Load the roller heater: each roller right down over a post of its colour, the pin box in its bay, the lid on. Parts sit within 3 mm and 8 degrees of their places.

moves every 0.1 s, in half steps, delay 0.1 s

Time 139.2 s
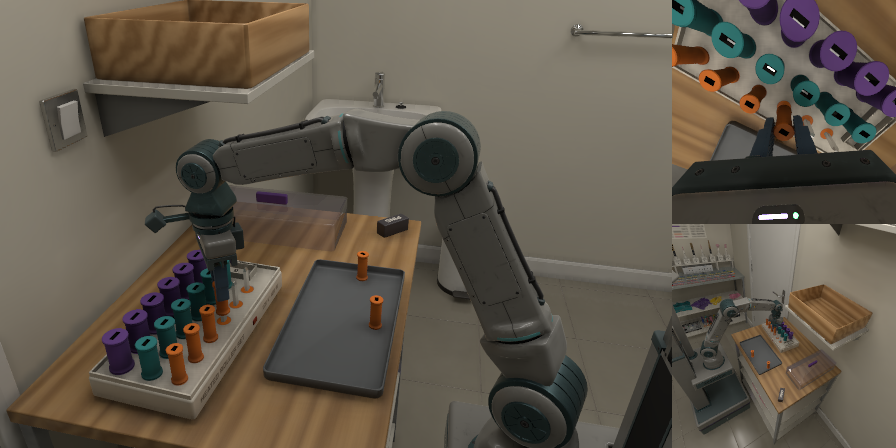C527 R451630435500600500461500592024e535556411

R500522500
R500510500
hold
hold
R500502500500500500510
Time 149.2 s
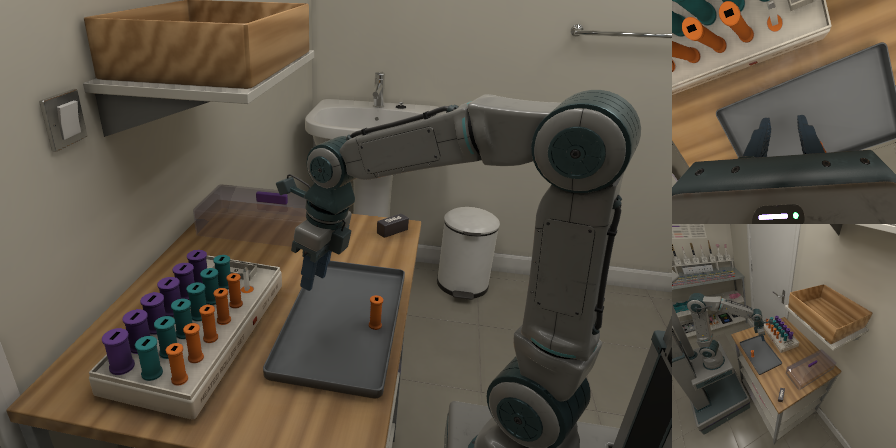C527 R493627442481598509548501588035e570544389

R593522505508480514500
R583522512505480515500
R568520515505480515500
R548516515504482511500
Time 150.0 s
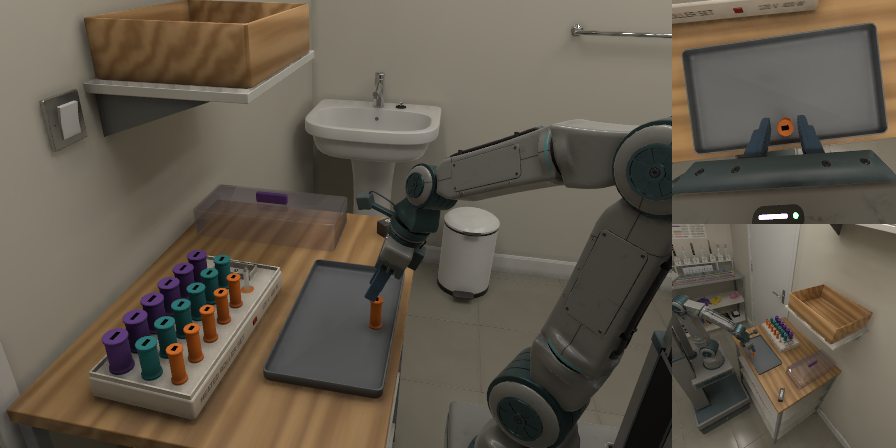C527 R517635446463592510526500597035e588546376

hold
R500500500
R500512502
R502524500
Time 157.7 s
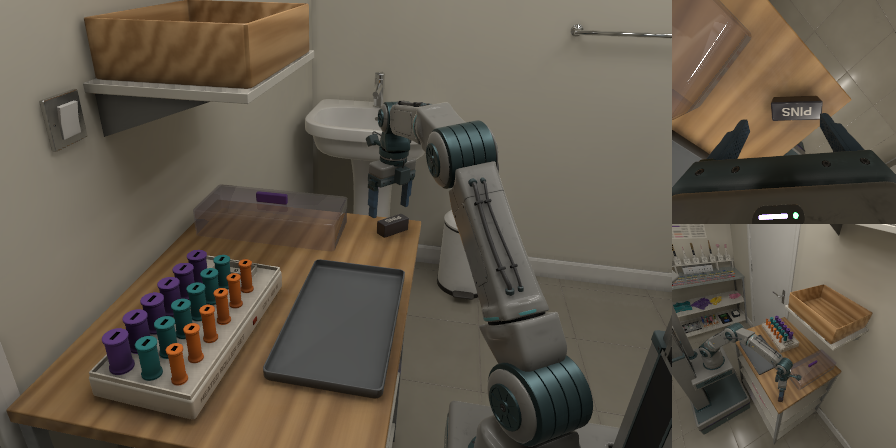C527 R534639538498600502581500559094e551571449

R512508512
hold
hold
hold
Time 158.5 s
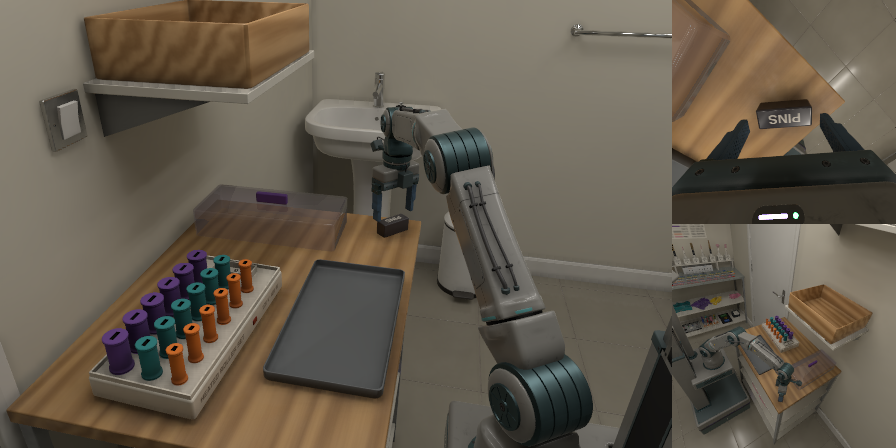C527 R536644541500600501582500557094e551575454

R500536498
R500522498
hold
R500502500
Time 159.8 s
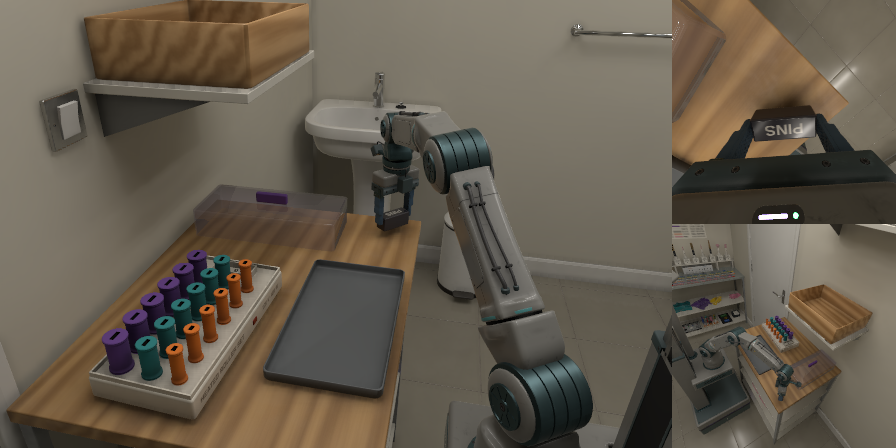C527 R537644540500600501583500556079e551575454

R457446449500506500500
R439470425500514500500
R429486413500520500500
R426492415500524500500
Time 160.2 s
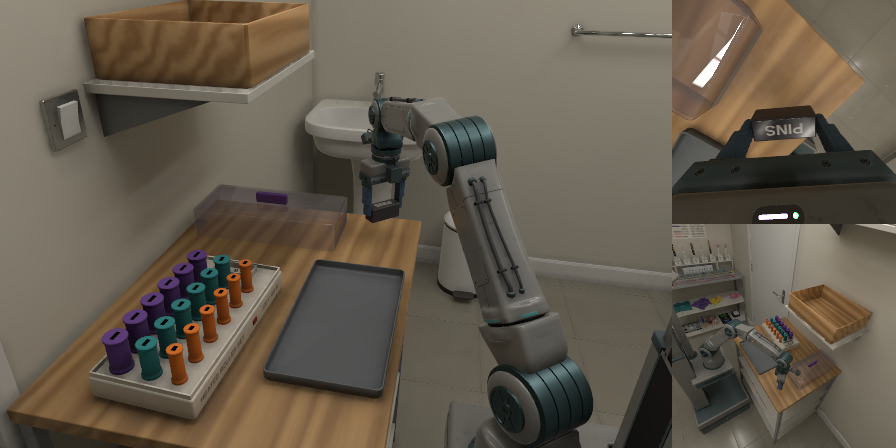C527 R527635528500600501587500550079e549568445

R422496418500526500500
R419498420498526500500
R417496423498524500500
R414496427500524500500
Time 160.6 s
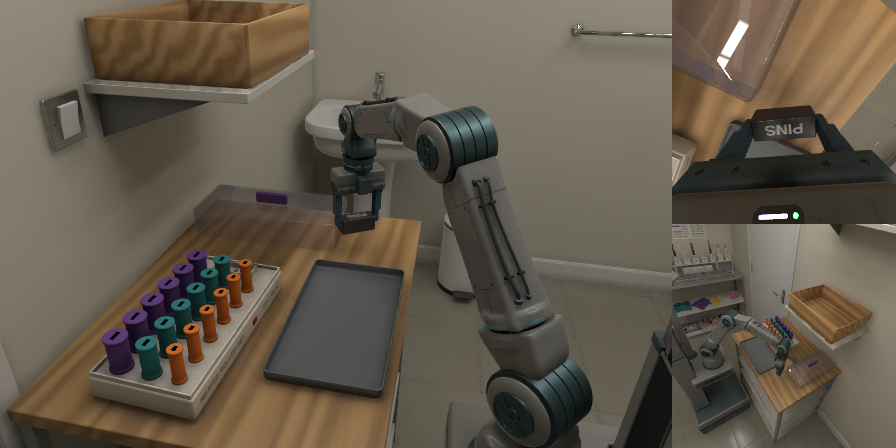C527 R510634511500600501594500533079e544560432

R410498428500524502500
R409498430500526502500
R408498436500526500500
R404498439500526500500
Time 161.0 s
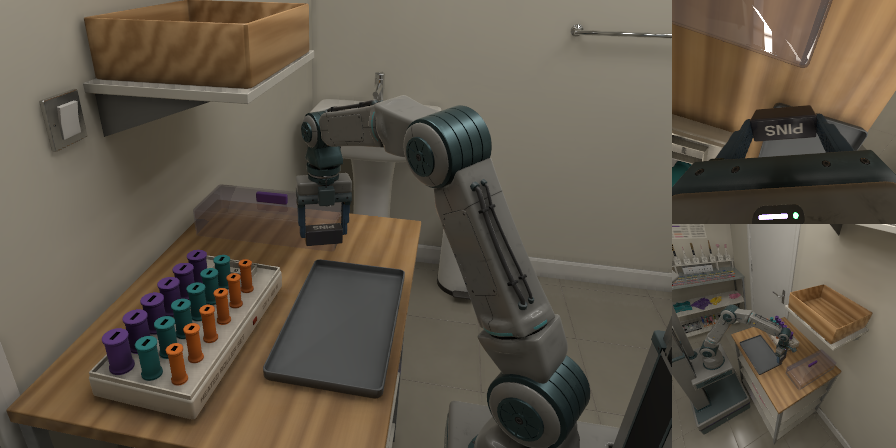C527 R492633496499600501599500515079e539558423

R401498443498524500500
R400496445498524500500
R400498449500526500500
R399500453500526502500
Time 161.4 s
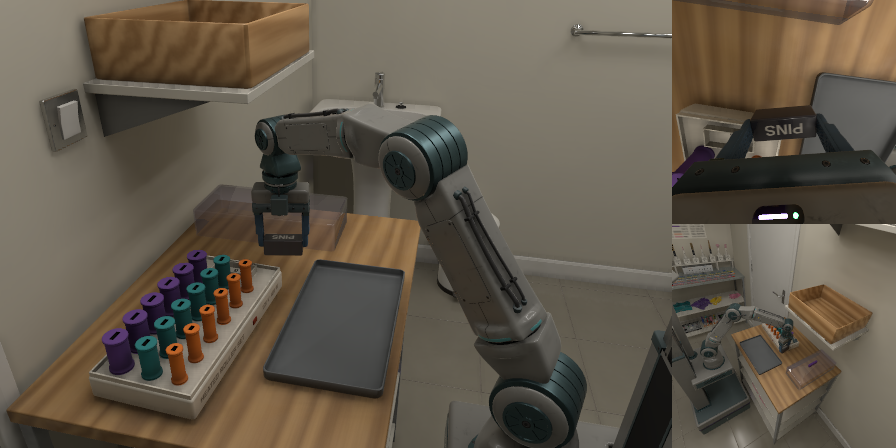C527 R471633483500600500600500497079e530561419

R408500460500524502500
R420502469500524500500
R441504477500522500500
R460506486500516500500
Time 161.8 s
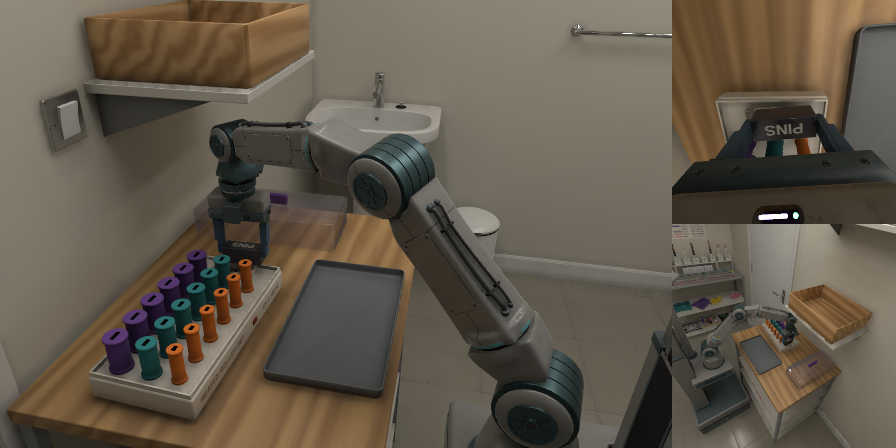C527 R452633475500600500598500479079e520567418

R483502495500508502500
hold
R500498500
hold
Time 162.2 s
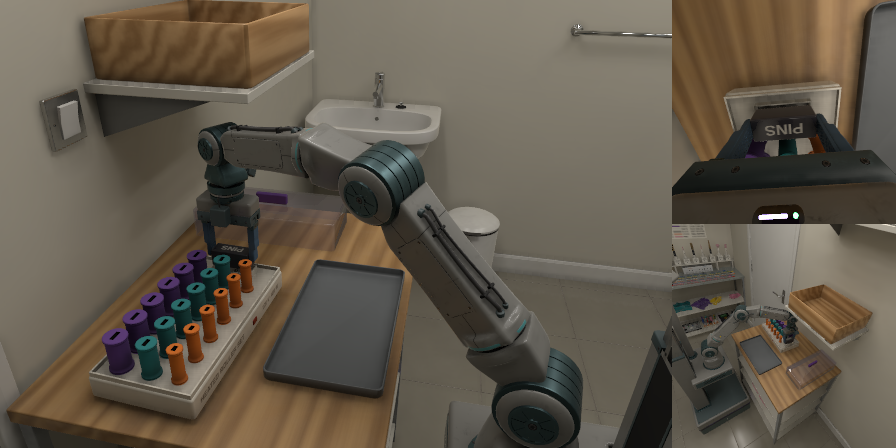C527 R449634474499600500596501473079e516570418

R500500500
hold
R500502500502500500500
R498508500
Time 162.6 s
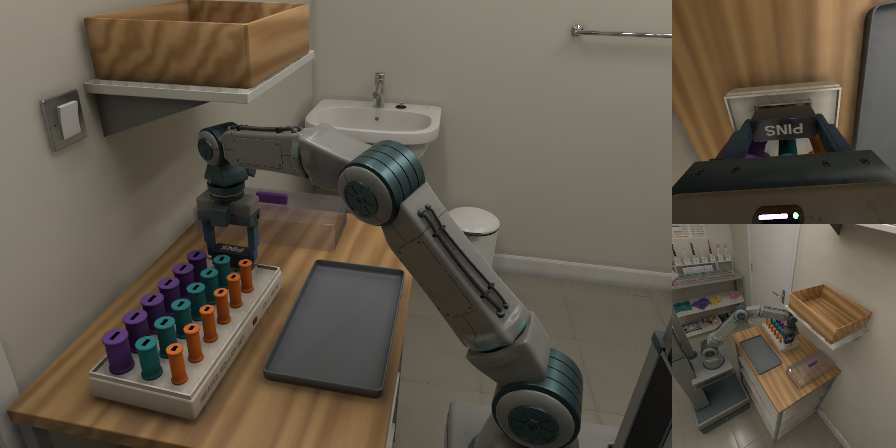C527 R449634474499600500596501473079e516570418

R498510500
R500510500500502500500
R500510500
R500512500
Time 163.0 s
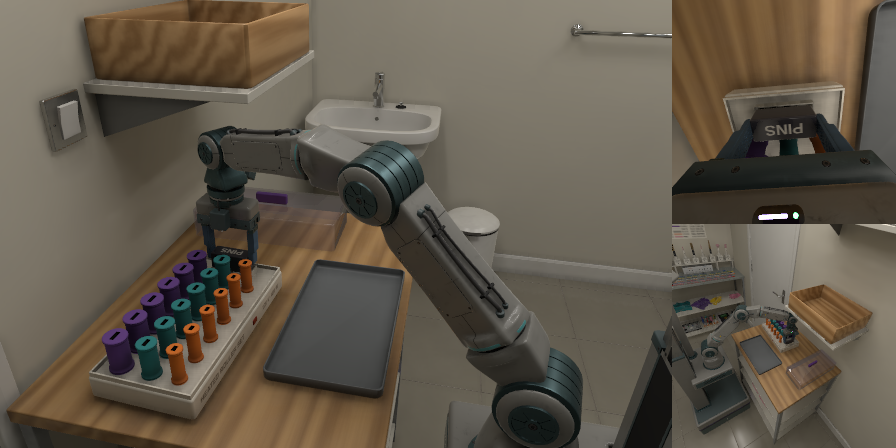C527 R448636474499600501596501473079e516570418

R500500500
hold
hold
hold
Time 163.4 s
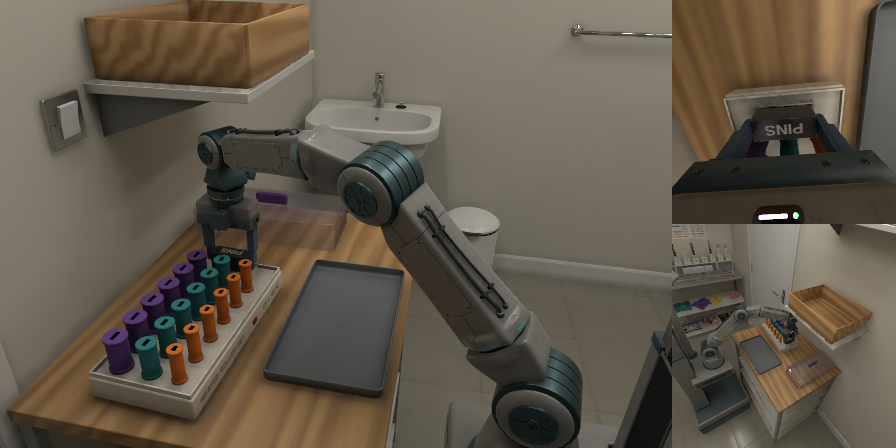C527 R448636474499600501596501473079e516570418

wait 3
R502498500
R504498501
R504502501500498500500
R502506500
R500510500
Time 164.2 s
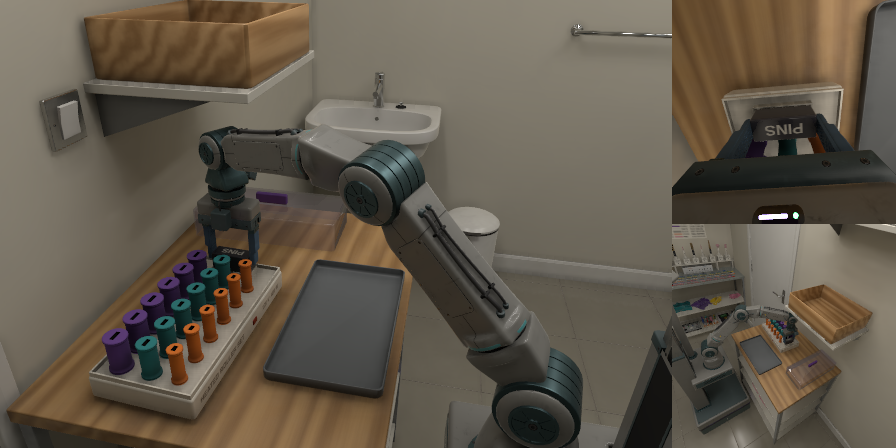C527 R449636474499600500596501473079e516570417

R500510500
R500510500
R500510500
R500510500
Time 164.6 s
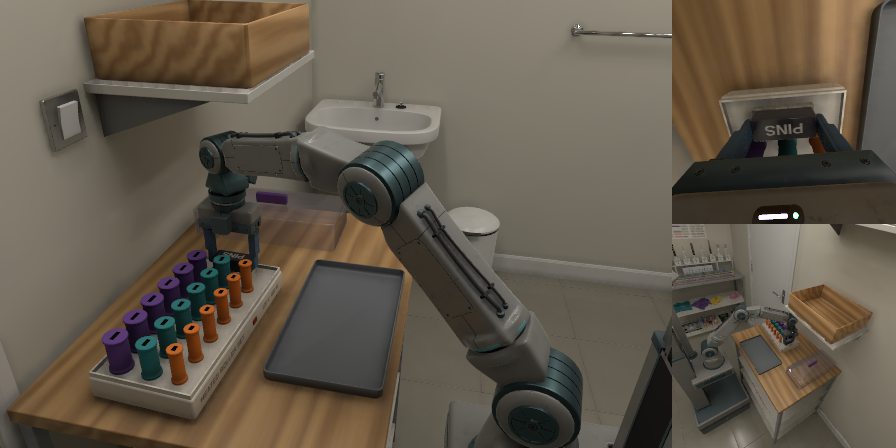C527 R449638474499600500596501473079e516570418

R500510500
hold
R500500500
hold
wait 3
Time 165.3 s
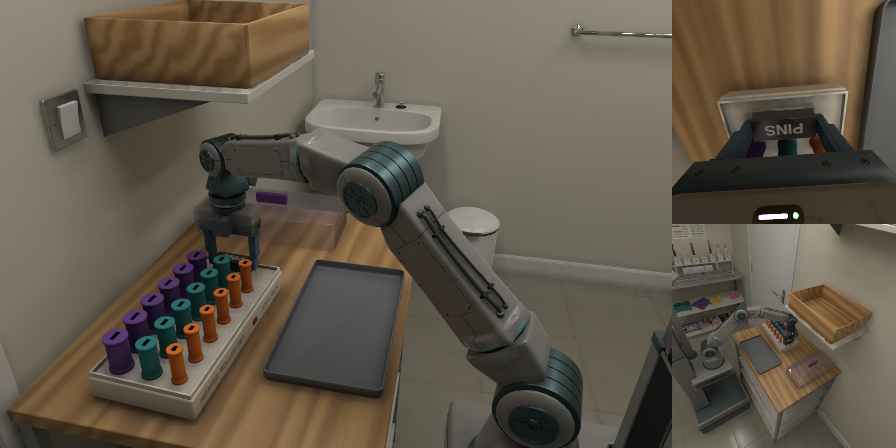C527 R449639474499600500596501473079e516570418

hold
R500500500500500500511
hold
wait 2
R500496500
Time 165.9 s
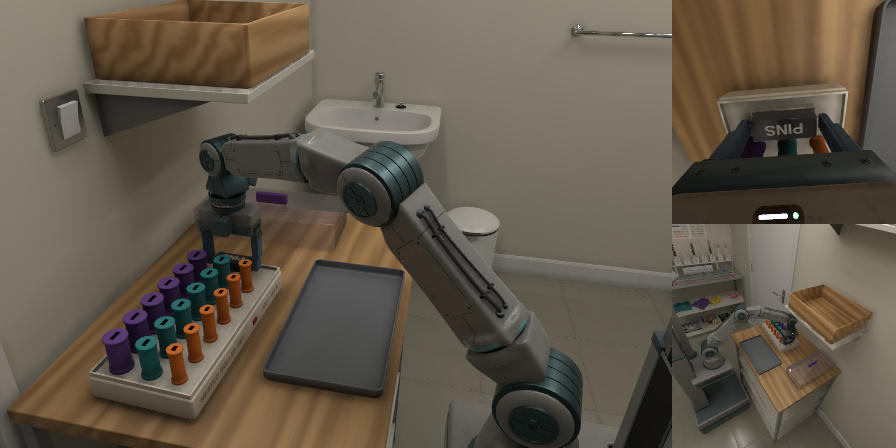C527 R449639474499600500596501473090e516570418

R500478500
R501458506
R507458536
R514472566498502500500
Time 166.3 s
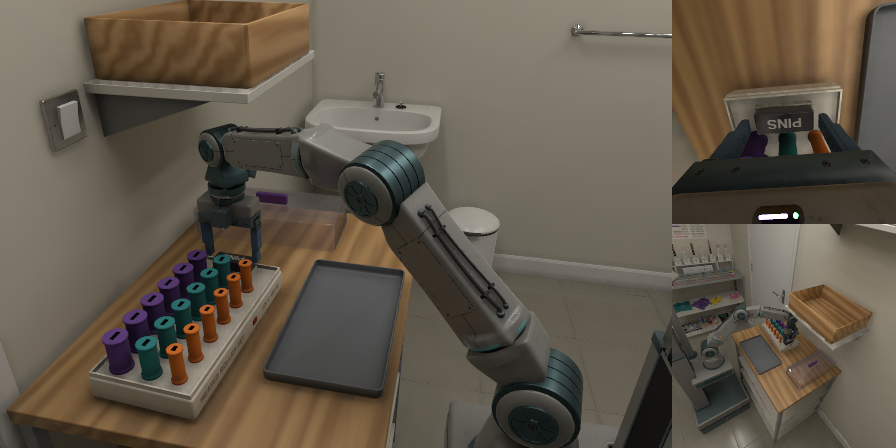C527 R449633475499600501596501474090e516570418

R514486568494510501500
R511492551487518504460
R507494540484524507460
R506496542482528509460
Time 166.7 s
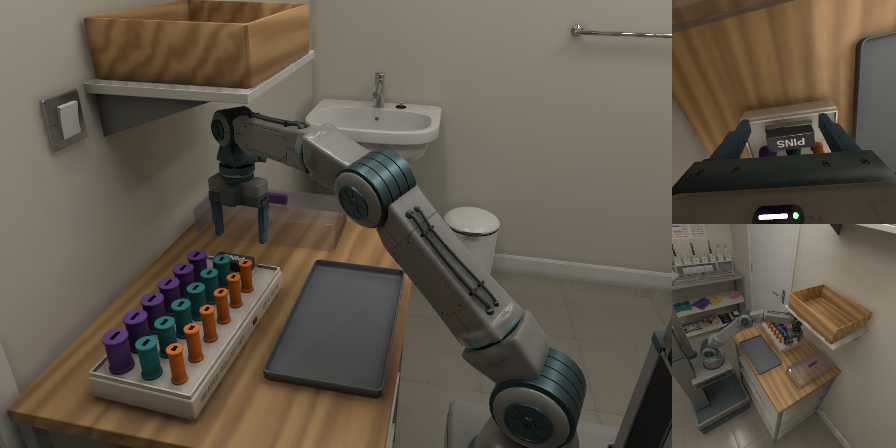C527 R452630489496600493593501463060e515578430

R505494540480530510485
R505494540480532510500
R505494540482532511500
R505494540481532513500
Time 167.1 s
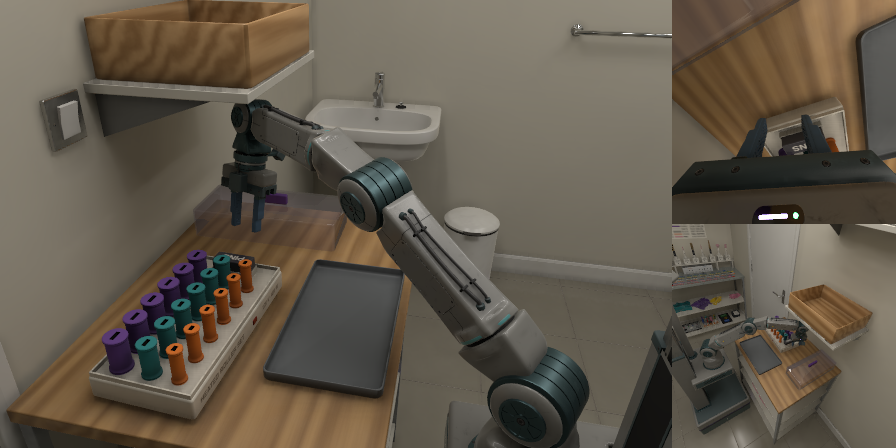C527 R453629496488598482584500445045e516584439

R504494542483530515500
R504496543483530515500
R504494543485530515500
R504494543485532517500
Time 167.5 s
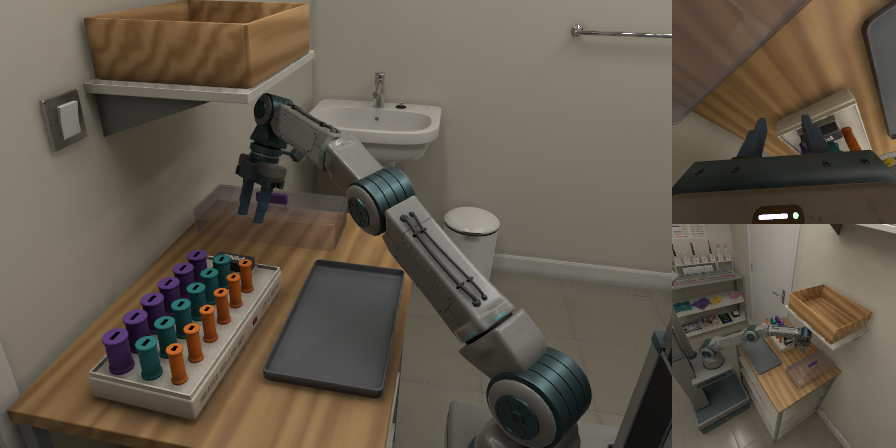C527 R454628505473593474569500428045e520592450

R502492543486532520500
R502492543488532518500
R502494543488530518500
R504492545490530521500
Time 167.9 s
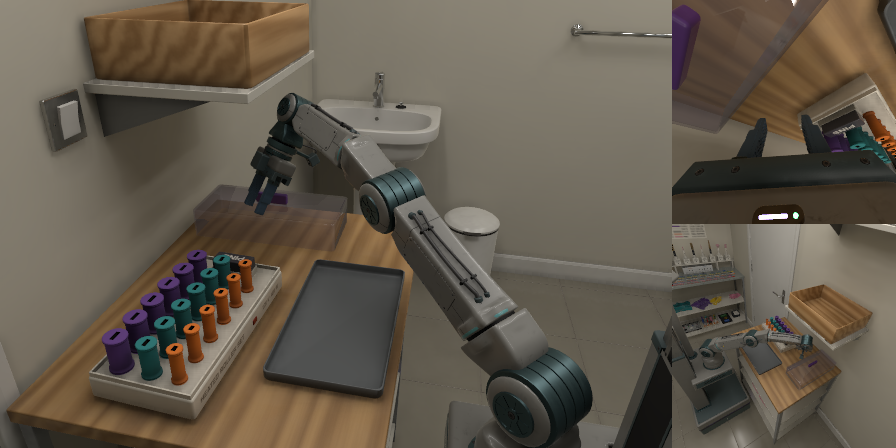C527 R454626514455586474551500414045e526594456

R503494547492532521500
R504492545492532521500
R506492546494532521500
R505492548496532522500
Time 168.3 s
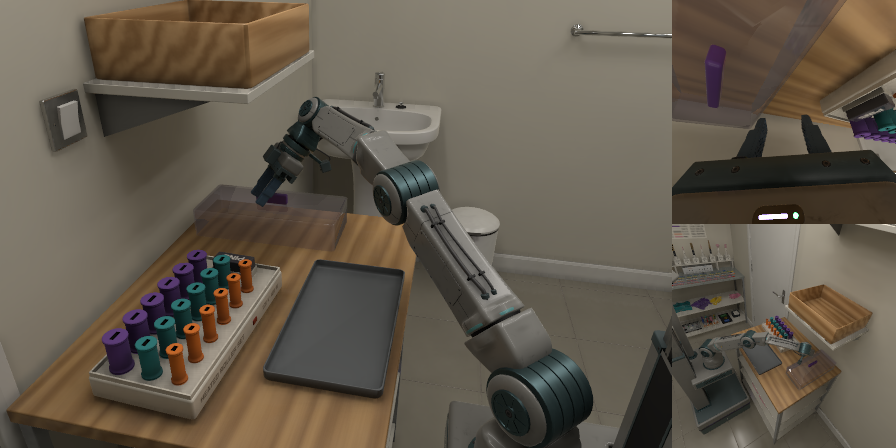C527 R455625524438576480530500405045e531591458

R503490547496530522500
R503494547498530522500
R507496550498532522500
R508492546500532522500
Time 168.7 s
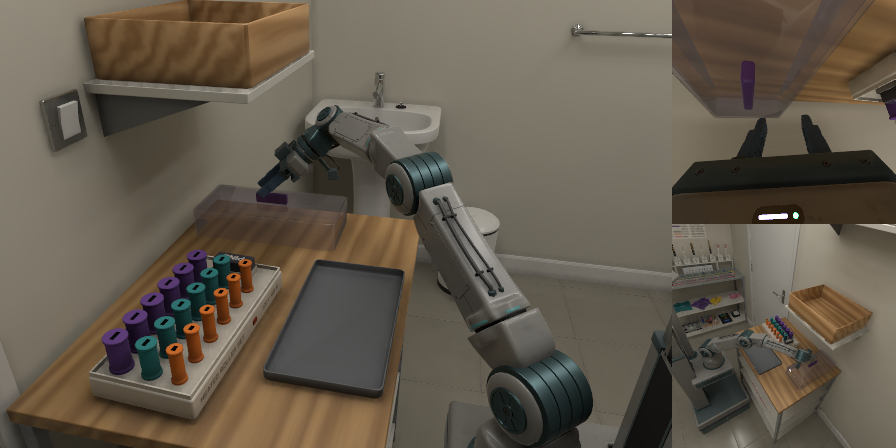C527 R456624534424564494508500400045e537587458

R506494544502532523500
R505496540502530521500
R503496529503526519500
R502500521503522515500
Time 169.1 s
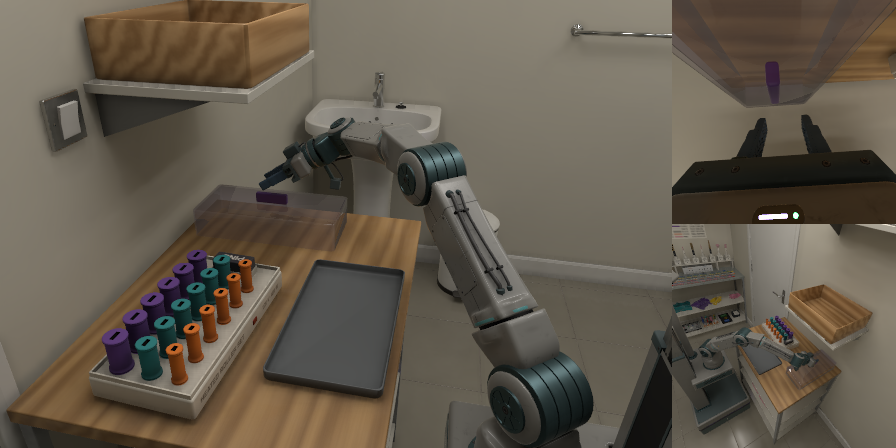C527 R457622543415551512486500401045e541582456

R500500508
hold
hold
R500510500
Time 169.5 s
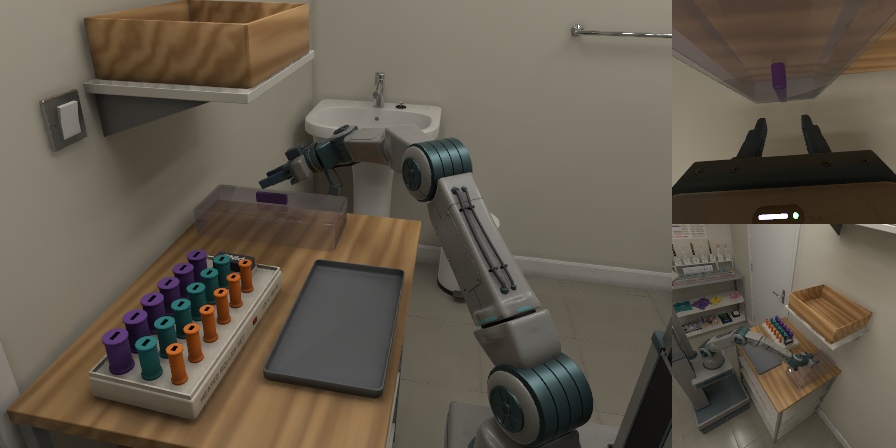C527 R457622545414547519479500402045e543579454

R498524498
R498540500500500502500
R498544500
R502536500
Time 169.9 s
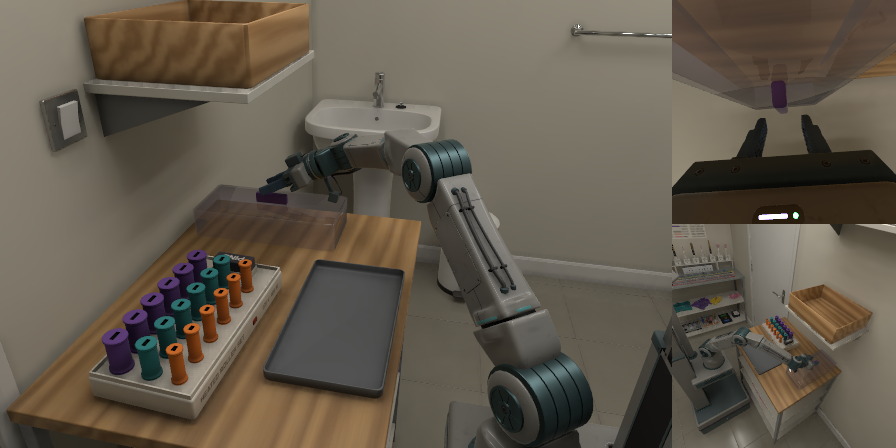C527 R457628545413546519479500402045e543580455

R502522500
hold
hold
hold
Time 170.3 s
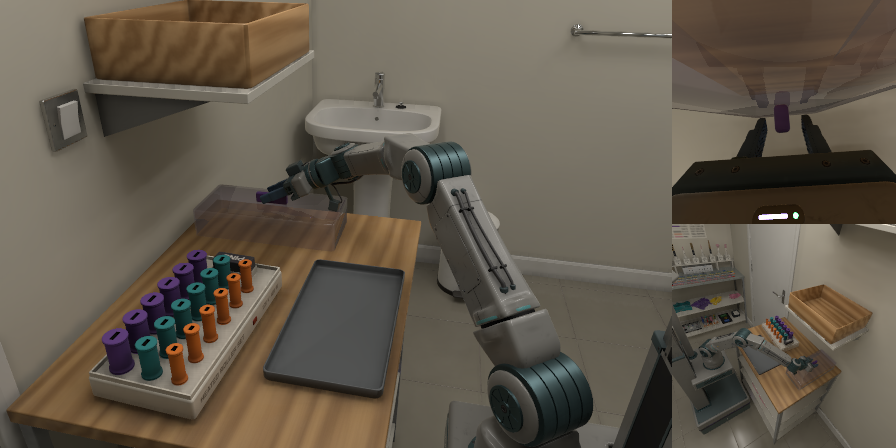C527 R457632545413546519479500402045e543582457

R500500500500500500462
R500500500
hold
hold
hold
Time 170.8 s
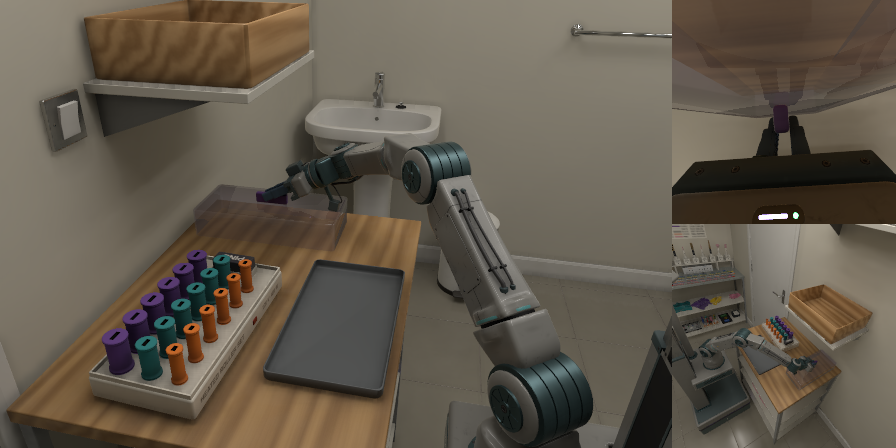C527 R457632545413546519479500402014e543582457

hold
R500486498
R500466498
R500438500
R500416500
R500404500500494500500
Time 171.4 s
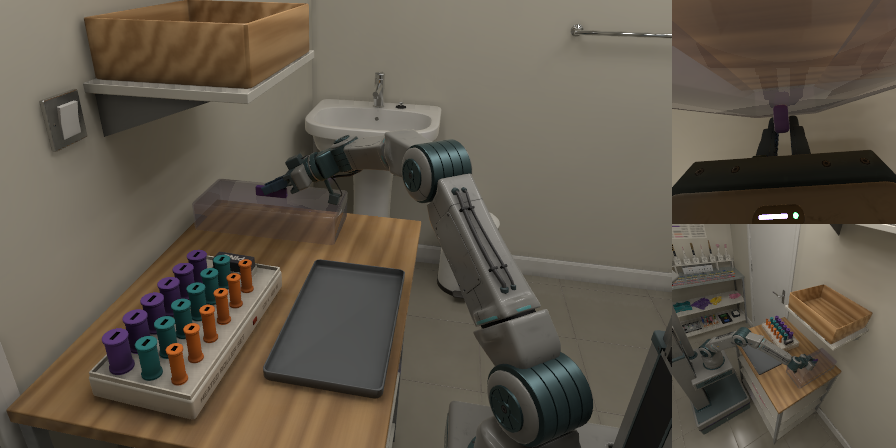C527 R457626545413546519479500402014e543580455

R499396496502484500500
R500412478502474500500
R501442441500468502500
R499470410500466502500
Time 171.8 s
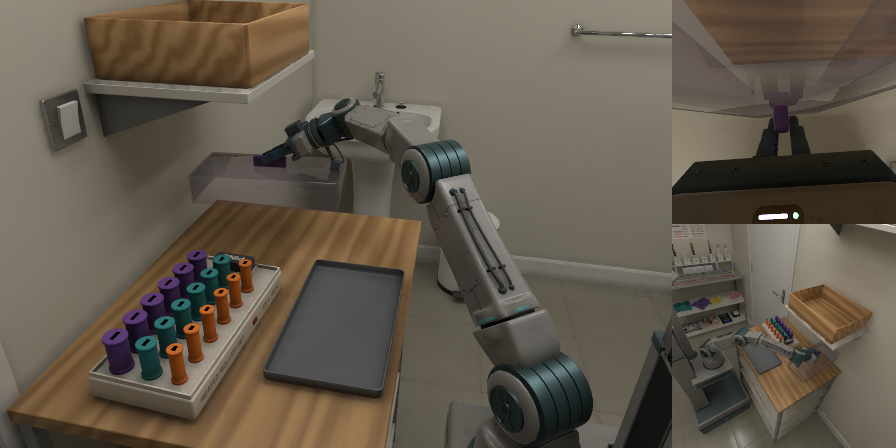C527 R457606543412547510489501401014e543581456

R497484396500464502500
R498494390500462500500
R496498389500462500500
R495498387500464500500
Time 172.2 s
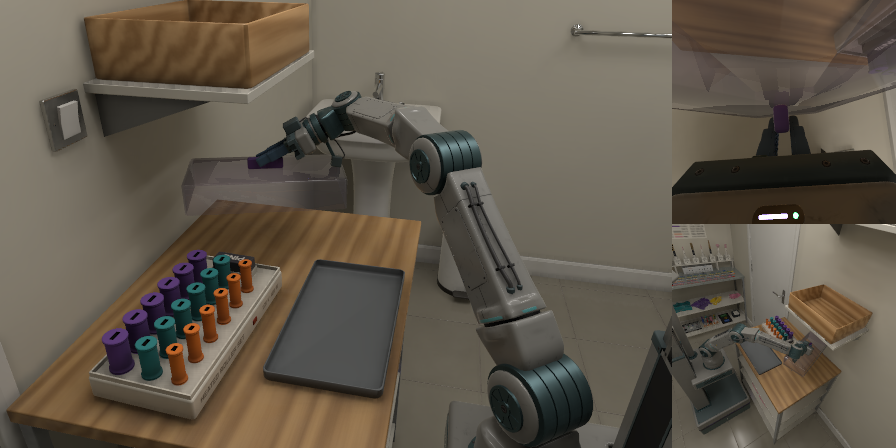C527 R457602522412546487515500401014e546574451

R492500389500464500500
R490500388500462500500
R486500390500462500500
R484498389500462500500
